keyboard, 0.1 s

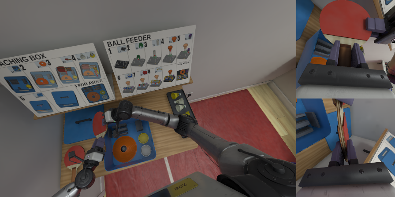R -243 621 124, -75 63 -21, -60 -77 -21, 12. L -273 655 22, 5 35 94, 74 -64 19, 29. Base. Head -21 67. Camera 1744, 0 92 40, 100 0 0

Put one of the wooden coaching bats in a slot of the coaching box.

R> x5 L> z22
